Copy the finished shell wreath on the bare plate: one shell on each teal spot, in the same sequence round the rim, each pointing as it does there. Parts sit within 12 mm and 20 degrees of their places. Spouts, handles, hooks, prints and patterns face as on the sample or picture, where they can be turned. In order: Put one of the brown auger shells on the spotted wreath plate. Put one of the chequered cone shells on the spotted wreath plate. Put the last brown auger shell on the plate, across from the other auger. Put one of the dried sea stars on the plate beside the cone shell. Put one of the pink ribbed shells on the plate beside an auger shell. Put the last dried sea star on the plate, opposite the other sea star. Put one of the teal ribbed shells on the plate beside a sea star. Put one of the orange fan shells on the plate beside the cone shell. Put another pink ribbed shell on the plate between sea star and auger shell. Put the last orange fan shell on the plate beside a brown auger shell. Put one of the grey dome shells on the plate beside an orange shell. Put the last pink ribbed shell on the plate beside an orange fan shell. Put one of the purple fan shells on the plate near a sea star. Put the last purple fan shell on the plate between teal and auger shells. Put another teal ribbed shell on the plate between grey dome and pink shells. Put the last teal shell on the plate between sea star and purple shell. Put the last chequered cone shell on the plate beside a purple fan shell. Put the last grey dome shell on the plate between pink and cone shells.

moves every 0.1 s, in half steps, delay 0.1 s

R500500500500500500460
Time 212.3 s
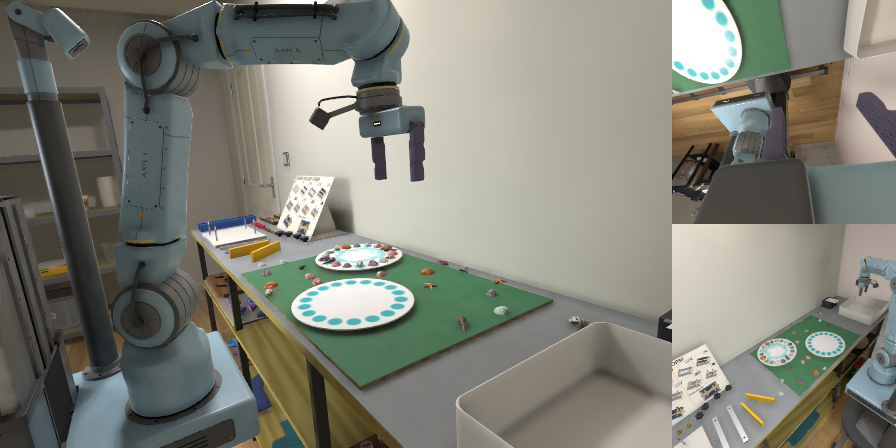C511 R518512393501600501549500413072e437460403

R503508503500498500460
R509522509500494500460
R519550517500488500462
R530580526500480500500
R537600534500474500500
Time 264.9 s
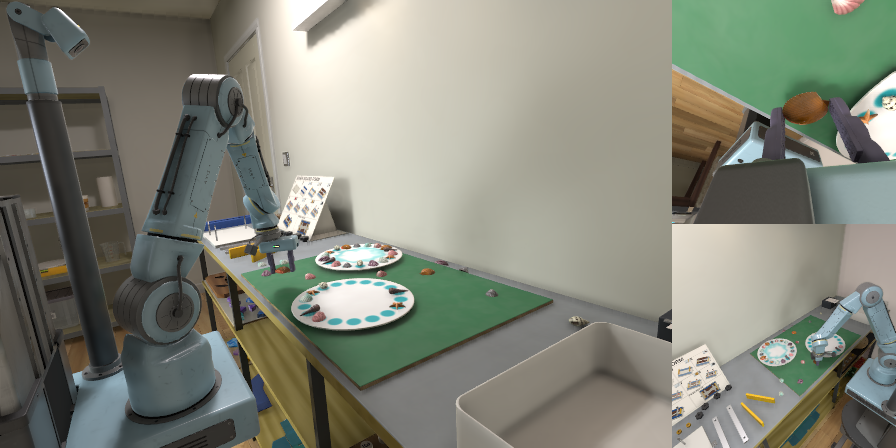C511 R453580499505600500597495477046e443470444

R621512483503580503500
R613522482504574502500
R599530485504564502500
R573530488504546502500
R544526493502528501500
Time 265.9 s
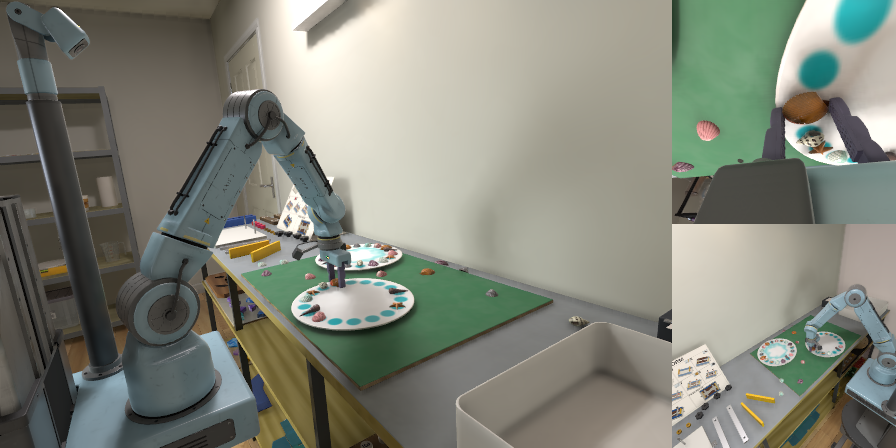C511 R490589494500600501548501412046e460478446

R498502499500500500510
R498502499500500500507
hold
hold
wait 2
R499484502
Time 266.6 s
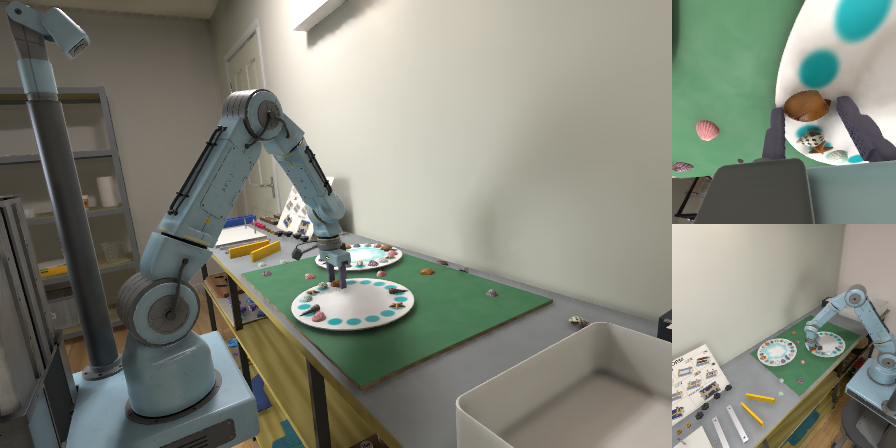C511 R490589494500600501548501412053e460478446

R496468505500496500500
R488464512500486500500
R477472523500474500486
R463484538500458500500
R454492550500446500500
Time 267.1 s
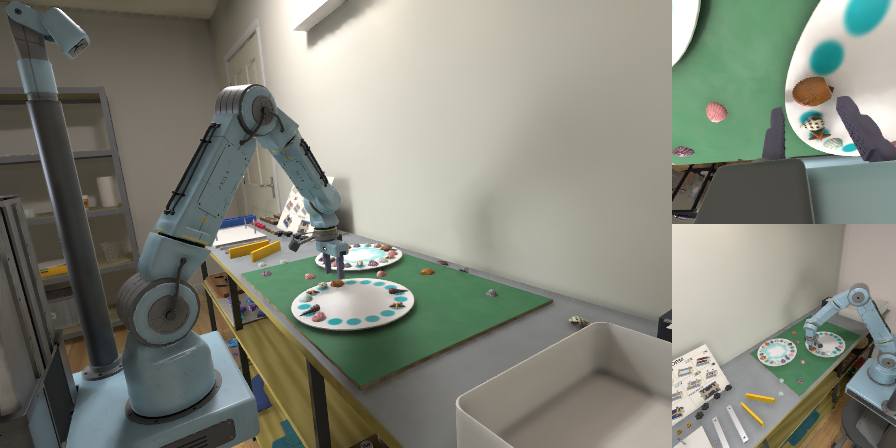C511 R487582497500600501557501418051e457476445

R448498558500438500500
R446500557500434500500
R450504554500436500500
R452510549500442500500e508520526
R463518538500456500500
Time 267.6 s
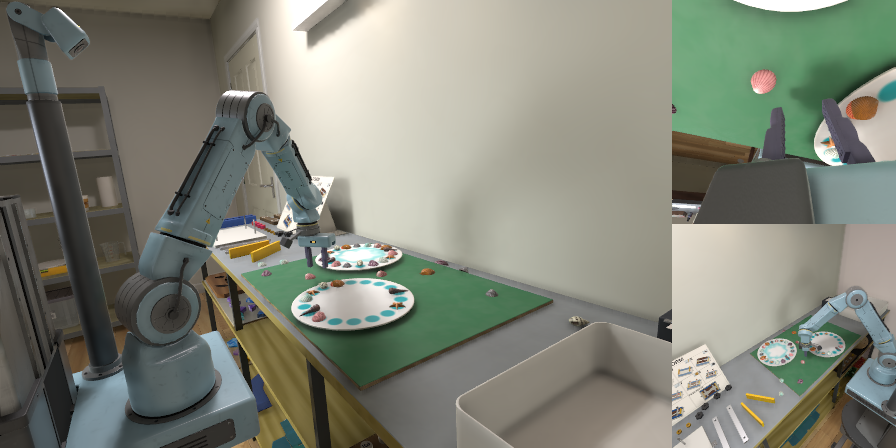C511 R474581511500600501592500461039e456478451

R478522525500470500500
R487518514500484500500
R496512505
hold
hold
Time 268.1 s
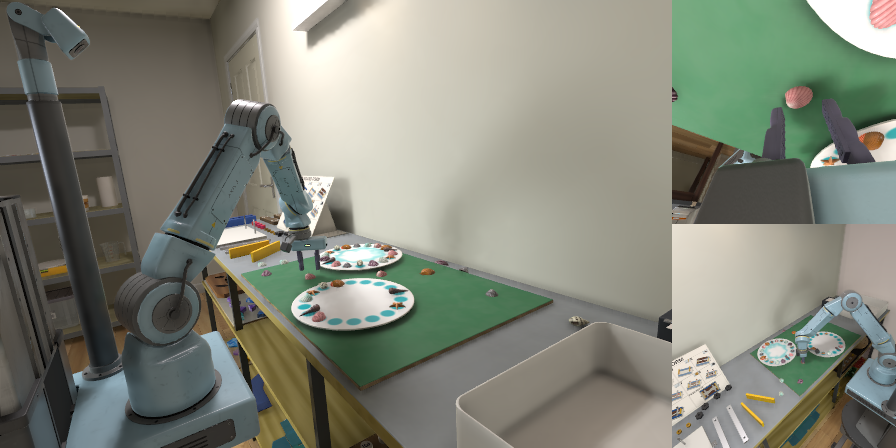C511 R468586517500600500599500485039e458482455

R500500500
hold
R500504500
R498516499500508500500
R497528501500514500500
R497528501502510501500
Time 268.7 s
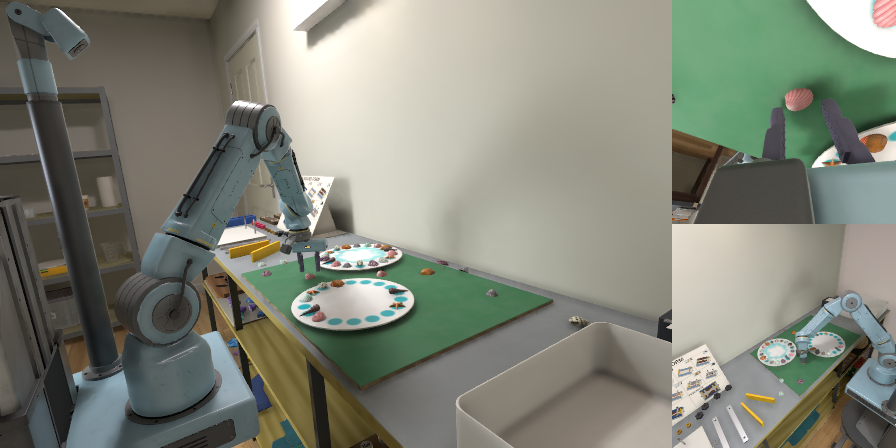C511 R468588517500600501599500483039e458483456

R500518500
R501508498
hold
hold
R500500500498500499485
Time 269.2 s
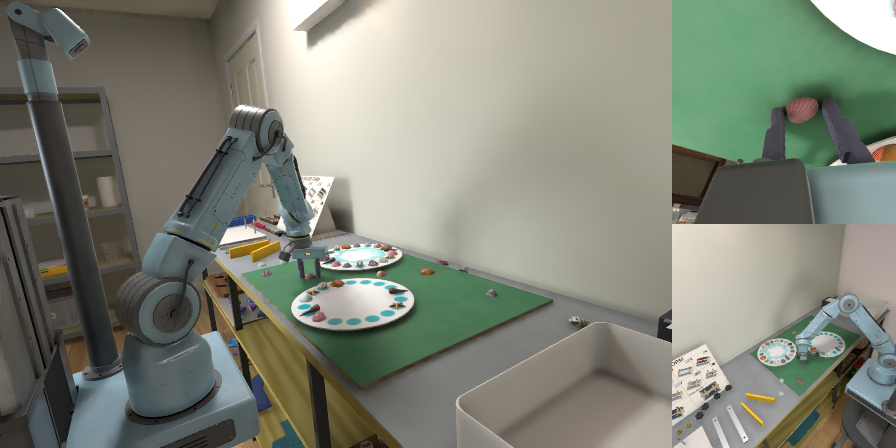C511 R468592517500600501598501478039e459485458

hold
R499500502500500500500
hold
R500500500
hold
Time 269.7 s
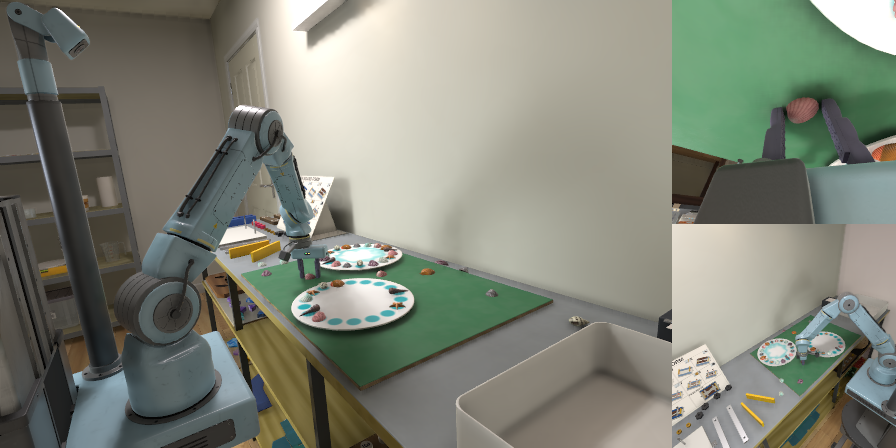C511 R468592517500600501598500478036e458485458

hold
hold
hold
R500500500500500500490
hold
hold
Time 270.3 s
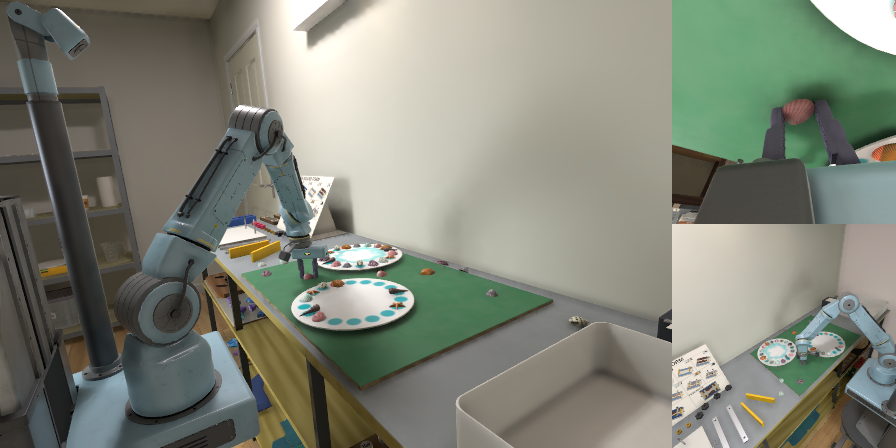C511 R468592517500600501598500478031e458485458

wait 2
R501484498
R504466495
R516454483500502500500
R531454470500504500500
R550464450499504502500
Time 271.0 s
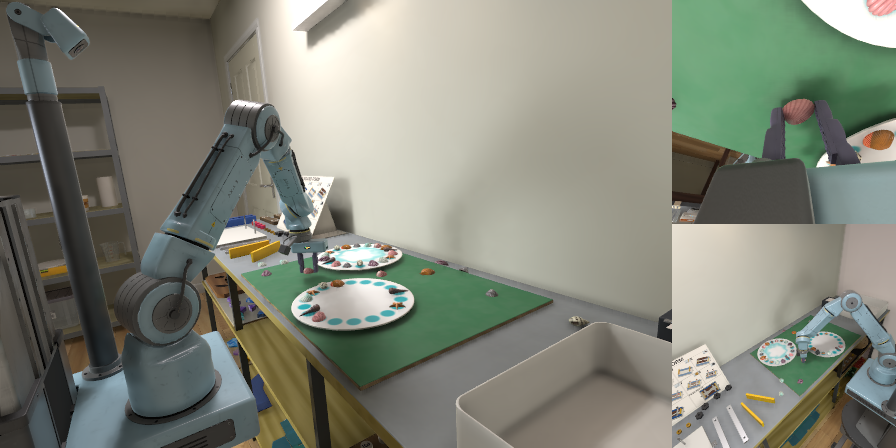C511 R469586516500600501598500478031e457482454

R565478437499506502500
R574488428500508500500
R575492424500508500500
R578494423500508500500
R578496423500508500500
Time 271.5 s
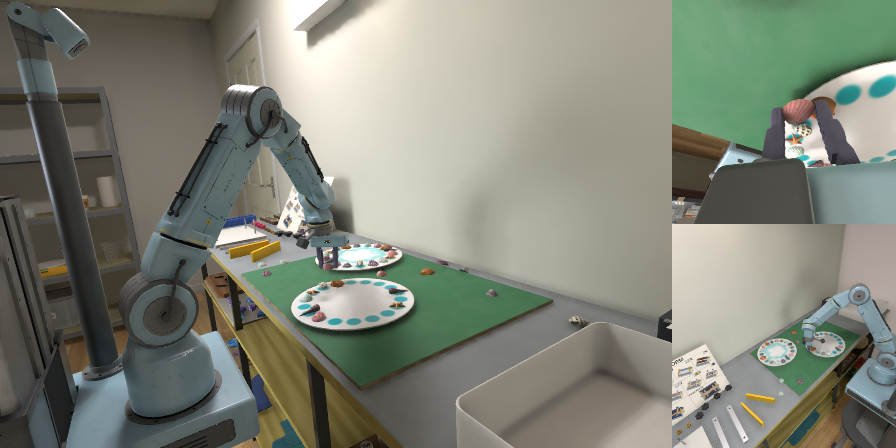C511 R486580499500600501596501472031e462477441

R576500422498508499500
R578502423498508499500
R580504424500508500500
R578506423500508500500
R575510424500508500500
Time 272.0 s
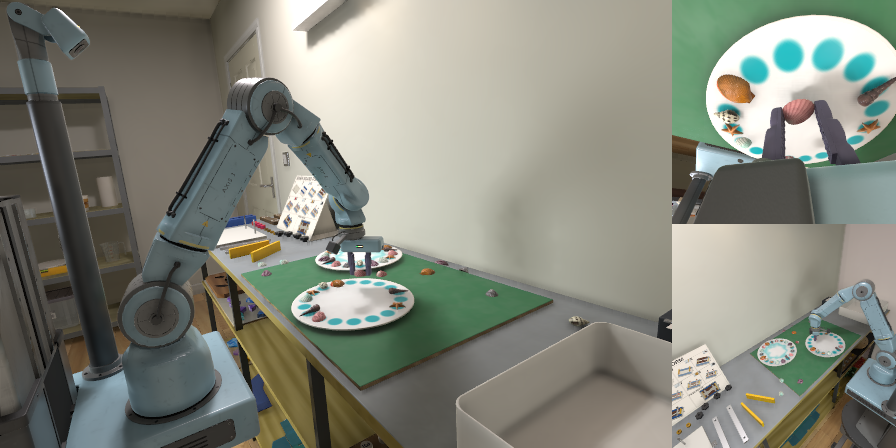C511 R508579478500600501594500465031e468476429

R574512426500508500500
R566520435501506498500
R550528452501506498500
R531530470
R515526485
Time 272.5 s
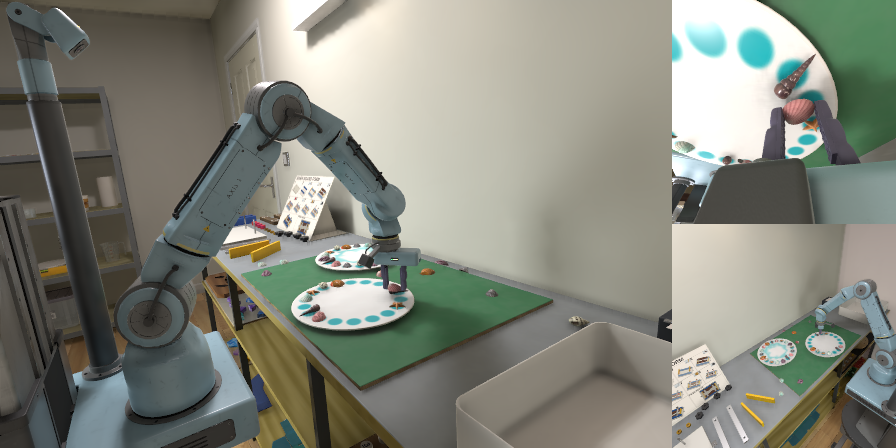C511 R526584460500600501591500459031e477480421

R505518493
R501512498
hold
hold
R500502500499500502510
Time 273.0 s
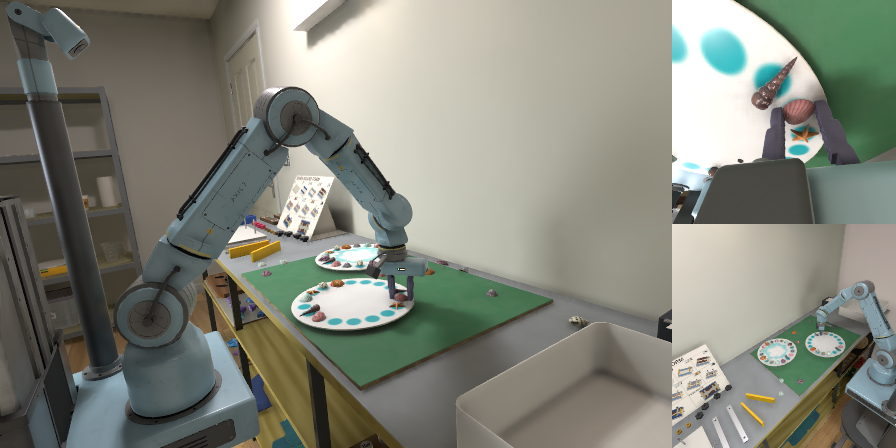C511 R528589458501600501591500458031e480483421

R500502500500500500507
R500502500500500500500
hold
hold
hold
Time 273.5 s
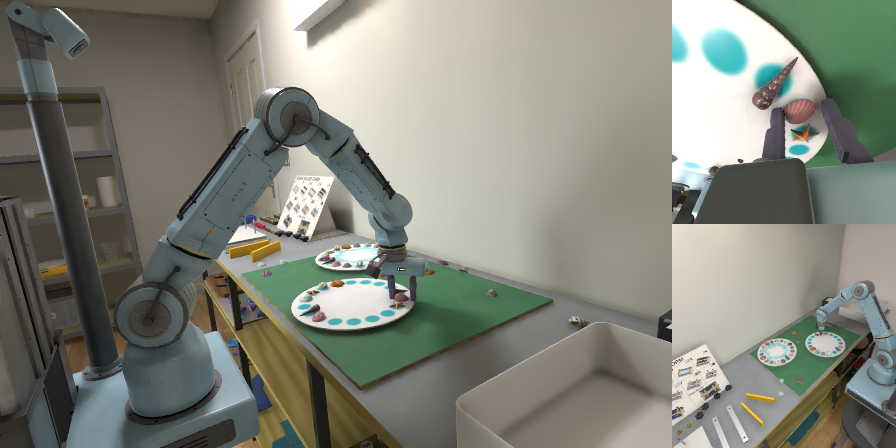C511 R528589458500600501591500458038e480483421

R501484503
R502470505500498500500
R507466518500494500500
R517472536500488500481
R529480559500480500500
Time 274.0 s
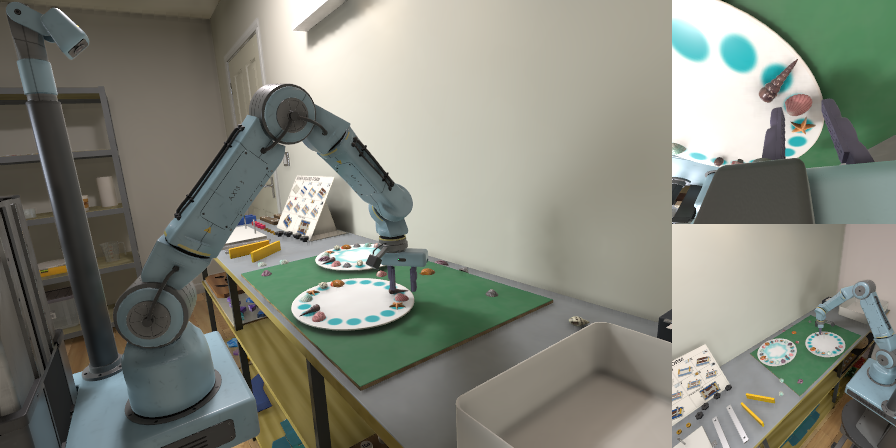C511 R529583461500600501592500461038e478481421

R535488574500474500500
R541494586500470500500
R542494588500468500500
R541496590500468500500
R542500588500470500500
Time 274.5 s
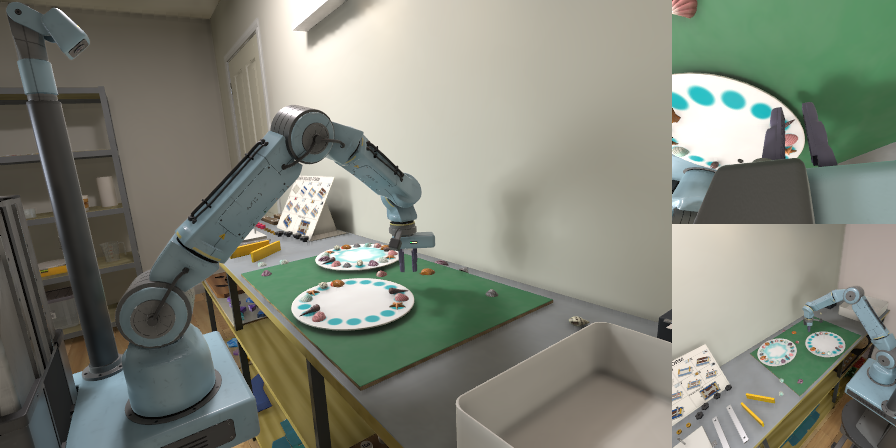C511 R539580482500600501599500487019e486490431

R544504589500470500500
R544508589500470500500
R541512586501472498500
R536516577501474498500
R530520561502478501500
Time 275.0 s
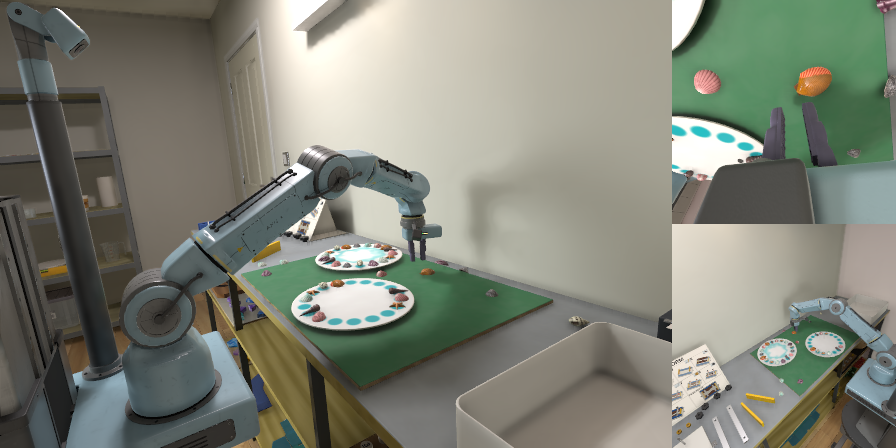C511 R551581506500600500599500515019e494510448

R523524543502486501500
R514518522501492498500
R505512509
hold
hold
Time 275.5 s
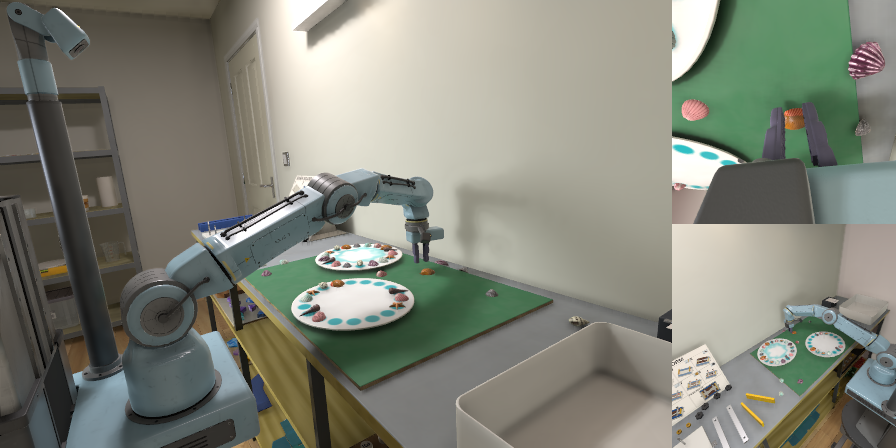C511 R554586514500600501597500525019e496526458

hold
R501516494
R500532489
R502530490
R502516496
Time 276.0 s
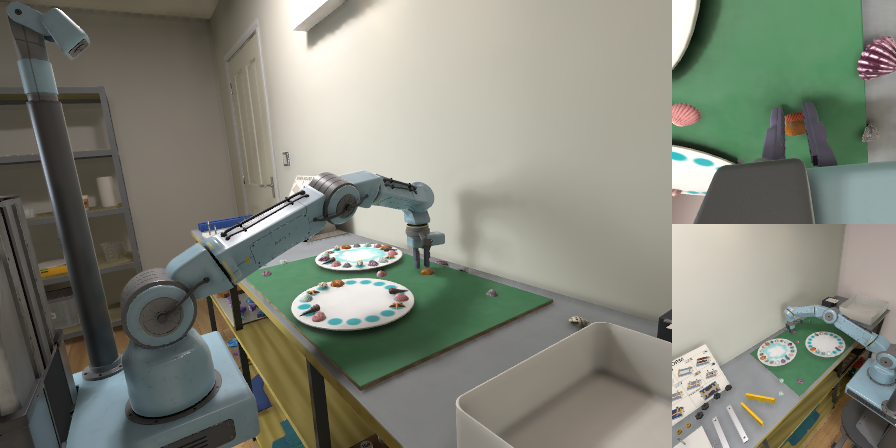C511 R555590512500600501597500524019e496526456

R501508494
R503504484
R509502465
R514502449
R518502436e516474448
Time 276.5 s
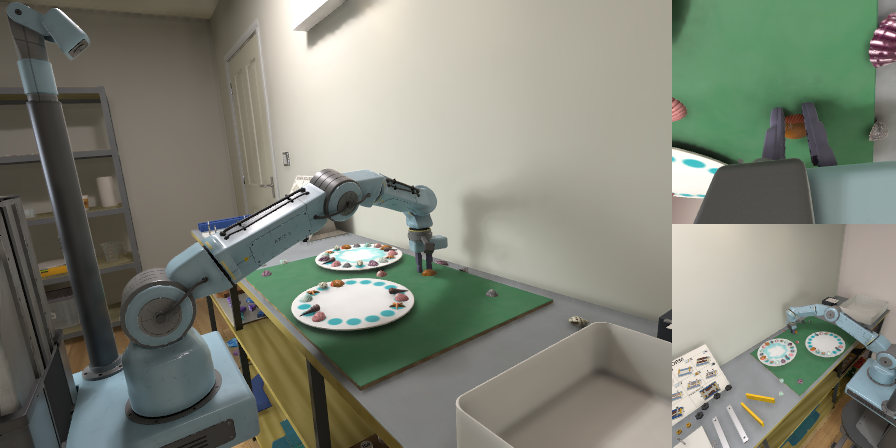C511 R556592507500600501597499524019e498524453

R518502429
R520502426
R517502427
R519502427
R520504426
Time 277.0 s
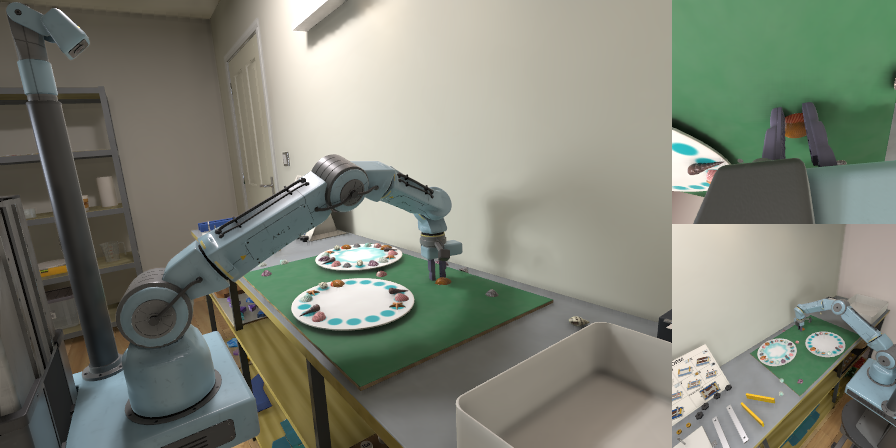C511 R561591488501600501597499524019e501516439

R518506425
R518506425
R521508424
R520508426
R519508423
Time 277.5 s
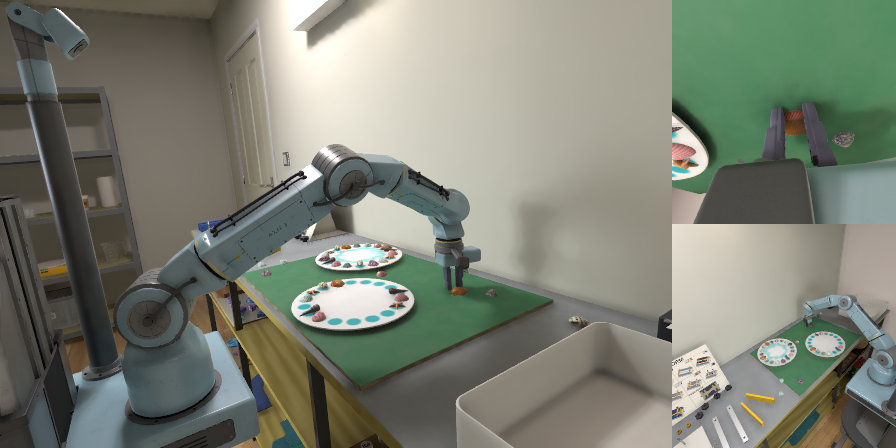C511 R566591469501600501597499524019e502511427

R519508423
R520506426
R519506427
R520506426
R519508423
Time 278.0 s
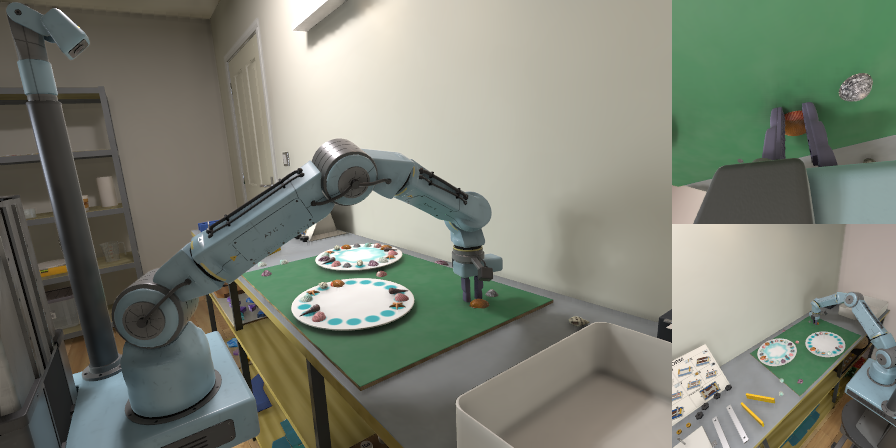C511 R571591450501600501597499524019e503509415

R518508425
R517508427
R518508436
R515510447
R509510465
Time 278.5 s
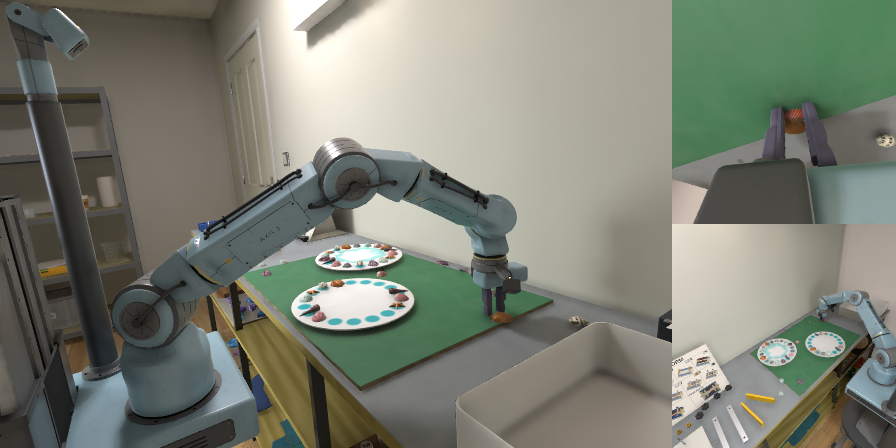C511 R575591432501600501597498524019e504509405

R505510478
hold
R500506500499500502531
R500492500
R501476498e498494495
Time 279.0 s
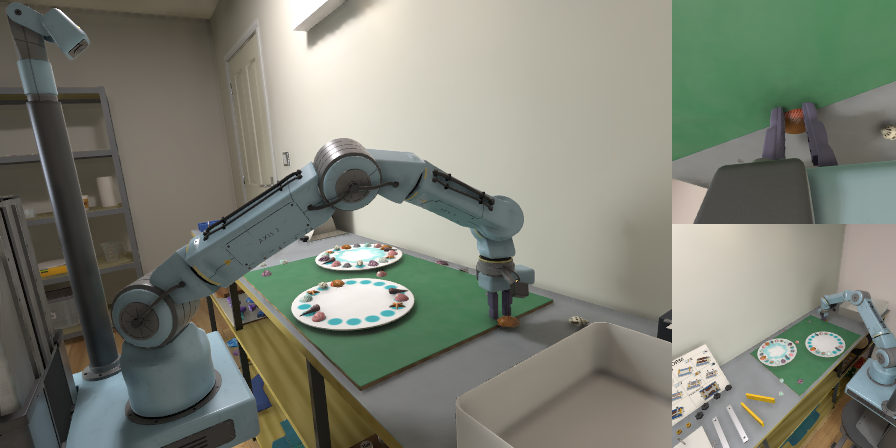C511 R576591428501600501597499524021e504509402

R506468487
R507474475
R507488475
R505496485
R502500495
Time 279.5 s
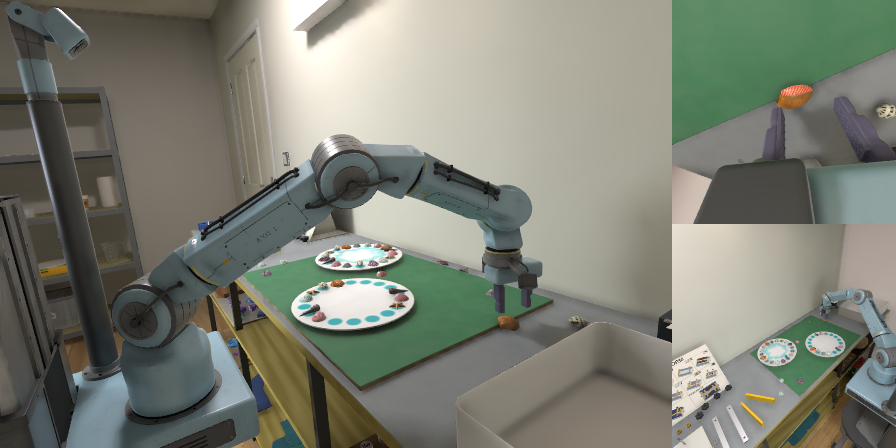C511 R577585423501600501597499524050e503508400

hold
hold
R497500497496494500503
R493500490490484498500
R490506487485474495500
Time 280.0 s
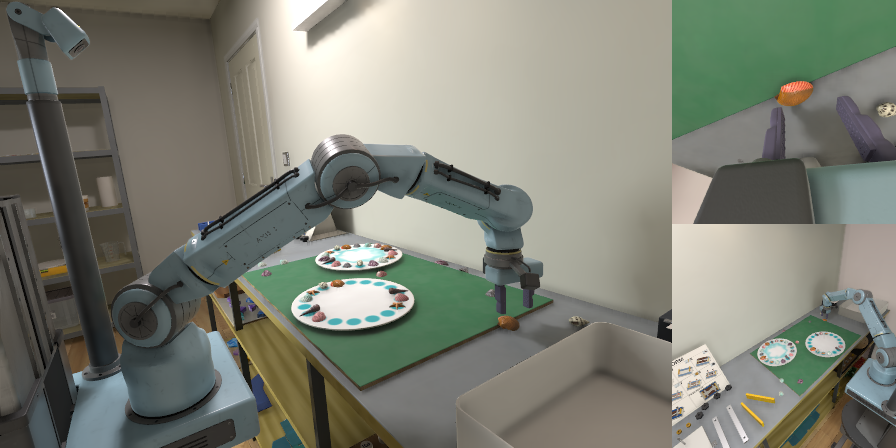C511 R577585422501600499596500528053e503508400

R489514484483470495500
R491528490486478496500
R494534493492488499500
R497528497496494498500
R499518497
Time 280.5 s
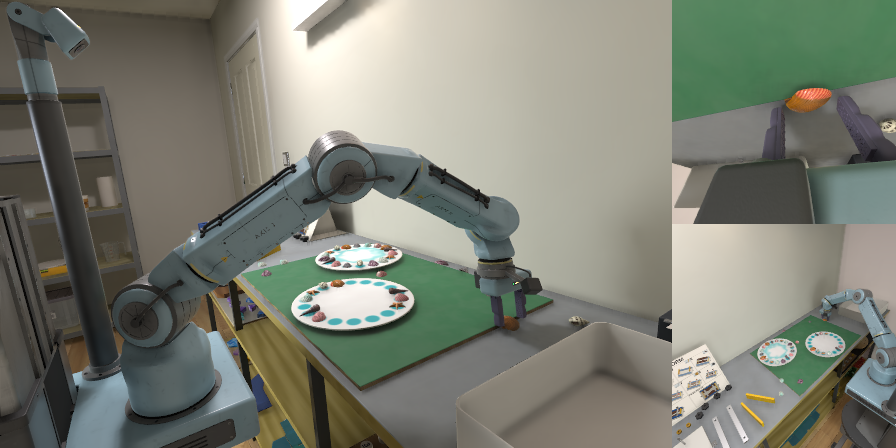C511 R575591420505599488589501545053e502506401

R500508500
R500504500500500500485
R500502500
hold
hold
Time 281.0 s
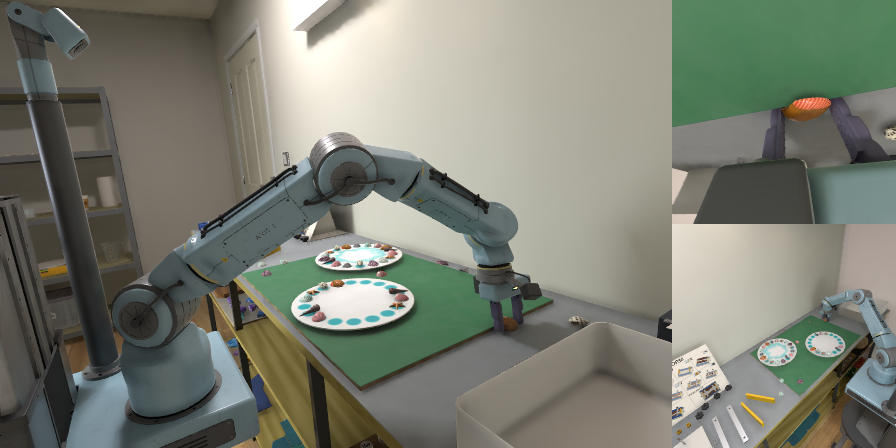C511 R575593420506599488589500546046e503507401

hold
hold
R499484502500502500490
R496466505
R484454517498500499500
R471454531496498498500
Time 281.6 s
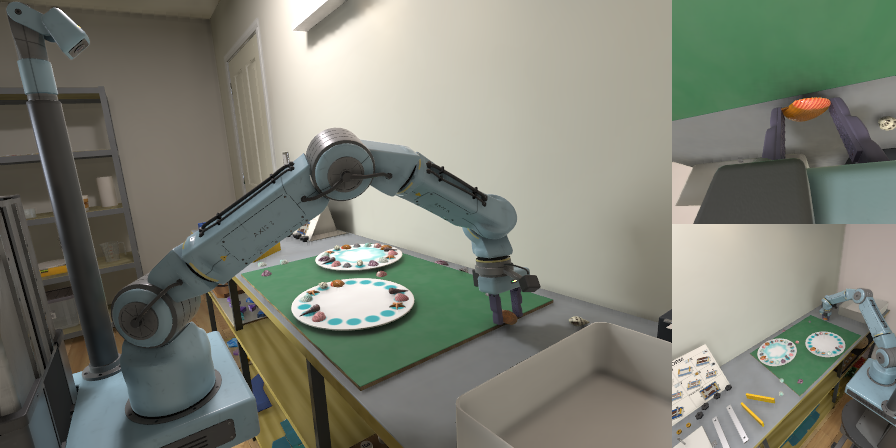C511 R574588420506599488589500545045e502505401

R451456551493498497500
R436464566489498495500
R427476575489498495500
R427488577489498495500
R426496579490498493500
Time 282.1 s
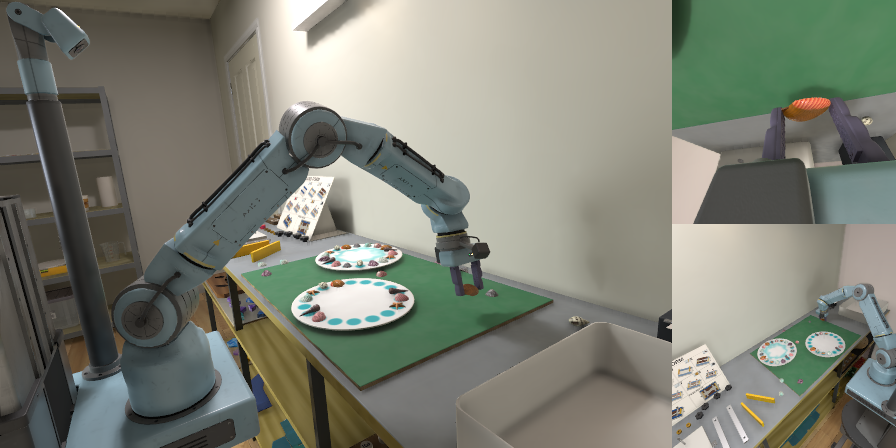C511 R558579436510597480588500547045e491492411

R424498582488498493500e464474552
R423500580488498493500
R423504580489498495500
R422508582489498495500
R427512577490498493500
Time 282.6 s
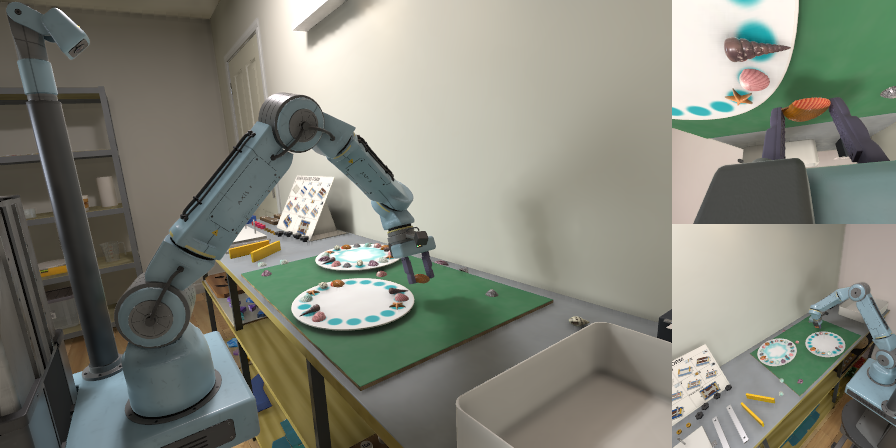C511 R537579458516594470588500548045e482485425

R438522567492498494500
R451530553493500497500
R470532533495500498500
R485524515
R493518506
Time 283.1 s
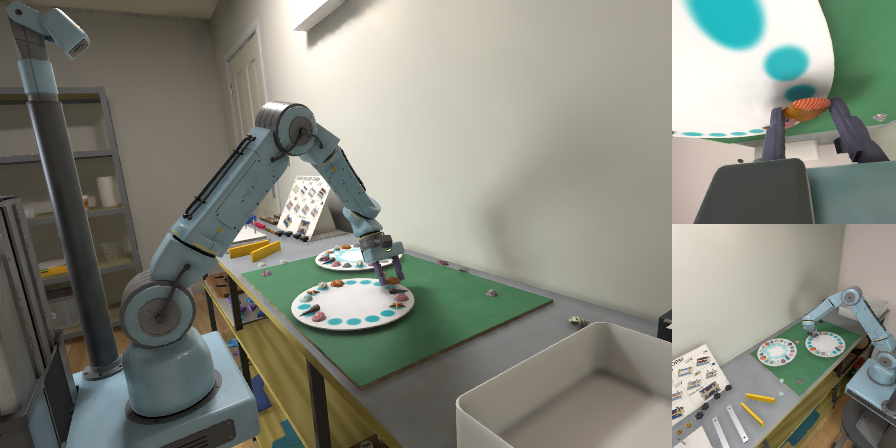C511 R524586472521591464587500549045e477486440

R499512502
R502506501
hold
hold
R500500500
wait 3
R500500500500500500510
R500500500500500500506
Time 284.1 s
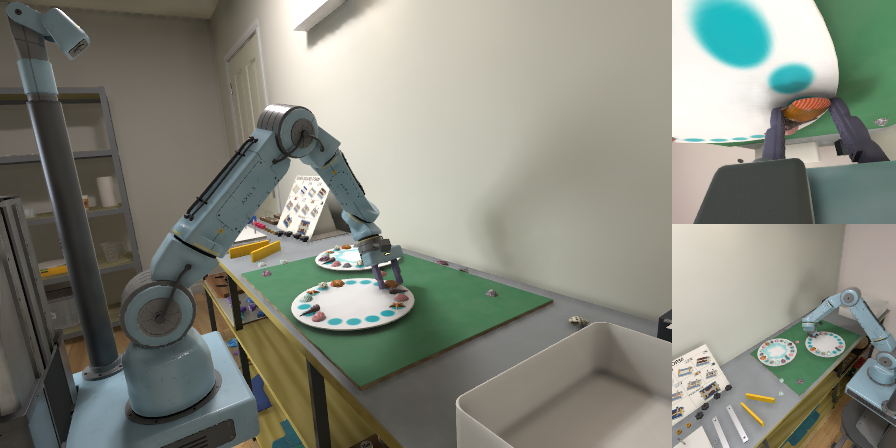C511 R524588472521591464587499549045e478488441

hold
hold
hold
hold
R502486501
R505470502502504501500
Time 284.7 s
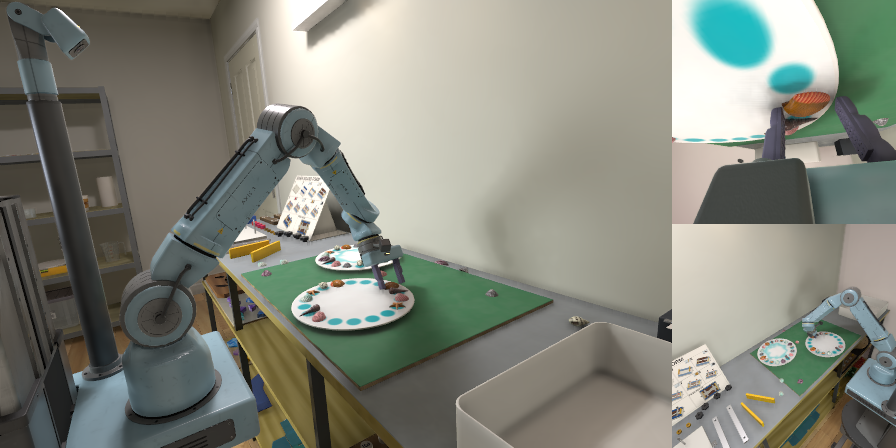C511 R524588472521591464587500549051e478488441

R518466508507516503500
R536472518515530506483
R555482533522546510500
R571490547529560508500
R583498554535568505500
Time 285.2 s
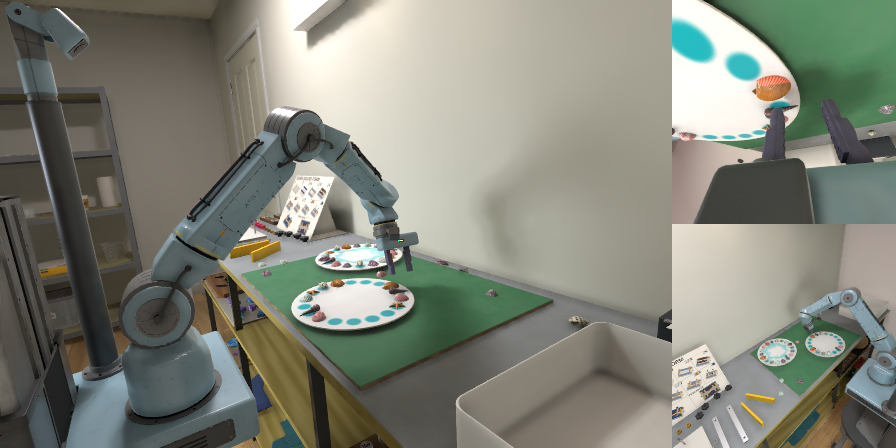C511 R533580478507596473597500524035e481490439

R590498557539572500500
R596498560539574495500
R600502560537574490500
R605504559536574483500
R607504556534574478500
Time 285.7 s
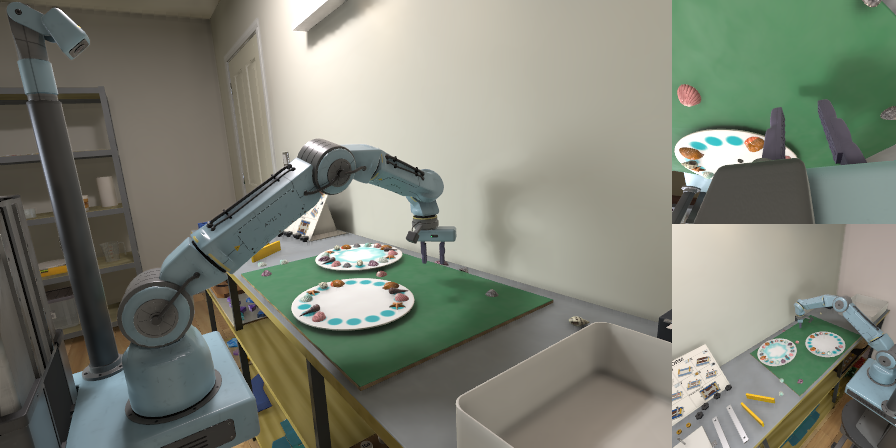C511 R559580494502600506590500457034e495507441

R604506552530570476500
R595506546524564476500
R572498534517550477500
R549492524512536483500
R527494512507520490500
